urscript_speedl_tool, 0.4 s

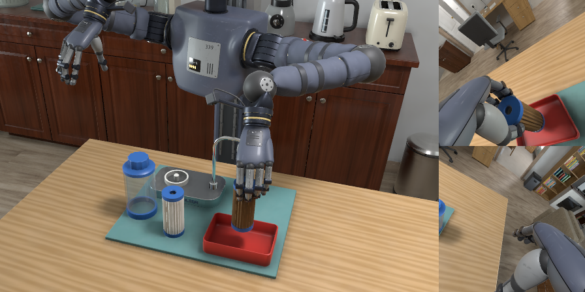R -334 449 1113, 0 100 0, -54 0 -84, 96, tips 15 -12 123, 21 106 124, 4 106 125, -13 107 122, -28 104 102. L 72 581 798, 0 100 0, 12 0 99, 42, tips 15 -21 124, 22 -78 126, 4 -78 126, -12 -70 121, -27 -72 109. Camera 760, 1 51 86, 100 -3 0

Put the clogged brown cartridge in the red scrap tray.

speedl(in_tool([0.000, 0.000, 0.000, 0.00, 0.00, 0.00]), a=5) # right
rq_move(0) # right
set_thumb([0.000, 0.000, 0.000]) # right
set_index([0.000, 0.000, 0.000]) # right
set_middle([0.000, 0.000, 0.000]) # right
set_ring([0.000, 0.000, 0.000]) # right
set_little([0.000, 0.000, 0.000]) # right
speedl(in_tool([0.000, 0.002, 0.042, 0.00, 0.00, 0.00]), a=5) # left
rq_move(182) # left
set_thumb([0.000, 0.000, 0.000]) # left
set_index([0.000, 0.000, 0.000]) # left
set_middle([0.000, 0.000, 0.000]) # left
set_ring([0.000, 0.000, 0.000]) # left
set_little([0.000, 0.000, 0.000]) # left
